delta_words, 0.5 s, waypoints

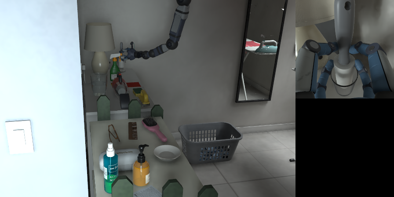R -211 623 2682, -83 9 56, 45 70 56, 48, tips 0 -25 145, 19 3 144, 3 39 146, -41 -3 145. Base. Camera 1668, 1 36 93, 100 -2 0

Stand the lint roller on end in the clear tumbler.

R down 28 tipnear 1 tipright 1 close 15t501514493i489487495m485480492r520515493 B500500500
